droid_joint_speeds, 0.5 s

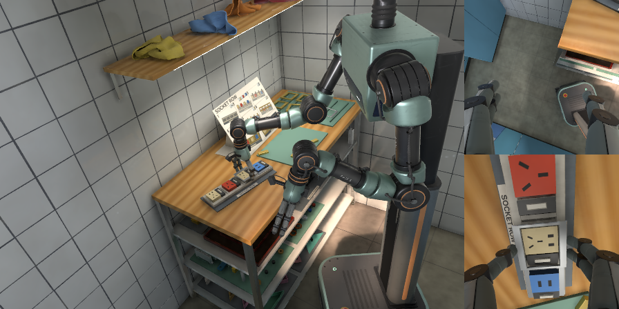R joints 22 -3 65 -3 -87 53, 535 -211 50, 0 0 -100, 63 -78 0, 75, tips 0 -47 146, 12 45 146, -12 46 147. L joints -12 5 135 5 -105 72, 385 249 216, 29 0 -96, -35 -93 -11, 126, tips 0 75 145, 12 -74 147, -12 -74 147. Torso joints 885. Base. Camera 408 1043 1011, 11 -82 -56, -99 -3 -15

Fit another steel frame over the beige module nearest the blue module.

[0.02, 0.00, -0.09, 0.00, 0.08, 0.00, 0.52, 0.000, 0.000, 0.000, 0.000, 0.000, 0.000, 0.000, 0.000, 0.000, 0.00, 0.00, 0.00, 0.00, 0.00, 0.00, 0.00, 0.000, 0.000, 0.000, 0.000, 0.000, 0.000, 0.000, 0.000, 0.000, 0.000, 0.000, 0.000, 0.000]
